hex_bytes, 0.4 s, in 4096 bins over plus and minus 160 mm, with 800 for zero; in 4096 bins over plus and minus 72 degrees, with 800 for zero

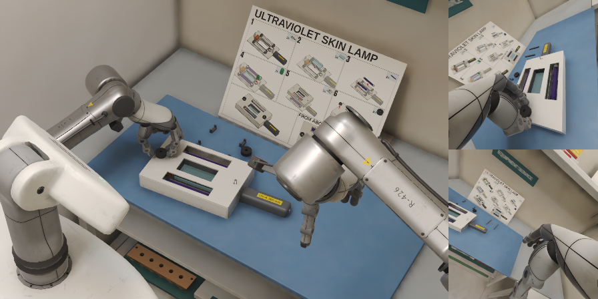R 183 946 820, 0 100 0, 60 0 80, 104, tips 9 -10 133, 25 112 135, 7 113 135, -11 113 131. L -127 1242 1270, -1 100 -1, -97 -1 -26, 26, tips 15 -30 134, 27 -72 136, 7 -73 135, -11 -45 63. Base. Camera 1315, 1 70 72, 100 -2 0

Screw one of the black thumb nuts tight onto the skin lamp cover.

7FE8068038008008000008008008008008008008008008008008008008008017F97FE805275C178067DF80C7F483680080081880E80080C866800800800
